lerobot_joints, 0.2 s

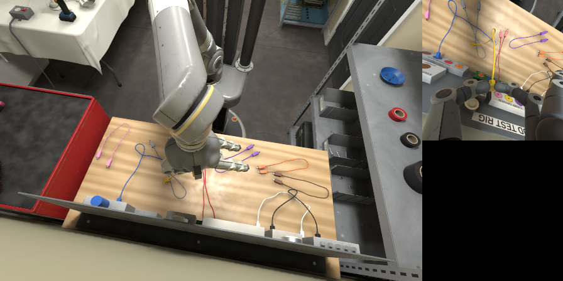R joints 22 26 55 72 -59 115 -129, 589 136 1145, -2 -1 -100, -50 87 0, 6, tips 0 -16 157, 30 122 159, 0 13 160, -30 126 155. Torso joints 644. Base. Camera 760 216 1666, -45 -11 -89, -30 95 3
{"j1.pos": 21.7, "j2.pos": 25.6, "j3.pos": 54.6, "j4.pos": 72.0, "j5.pos": -58.8, "j6.pos": 115.0, "j7.pos": -128.7, "grip.pos": 4, "thumb_x.pos": 0.0, "thumb_y.pos": -16.3, "thumb_z.pos": 157.4, "index_x.pos": 30.3, "index_y.pos": 122.2, "index_z.pos": 159.3, "middle_x.pos": 0.0, "middle_y.pos": 12.7, "middle_z.pos": 159.8, "ring_x.pos": -30.3, "ring_y.pos": 126.4, "ring_z.pos": 155.2, "t1.pos": 644.1, "forward.pos": 0.0, "left.pos": 0.0, "turn_left.pos": 0.0}

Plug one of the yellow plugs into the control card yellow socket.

{"j1.pos": 20.4, "j2.pos": 25.7, "j3.pos": 52.3, "j4.pos": 65.8, "j5.pos": -62.6, "j6.pos": 122.4, "j7.pos": -135.5, "grip.pos": 0, "thumb_x.pos": 0.0, "thumb_y.pos": 4.2, "thumb_z.pos": 143.8, "index_x.pos": 30.3, "index_y.pos": 123.5, "index_z.pos": 158.8, "middle_x.pos": 0.0, "middle_y.pos": -19.1, "middle_z.pos": 135.0, "ring_x.pos": -30.3, "ring_y.pos": 126.2, "ring_z.pos": 154.9, "t1.pos": 644.1, "forward.pos": 0.0, "left.pos": 0.0, "turn_left.pos": 0.0}
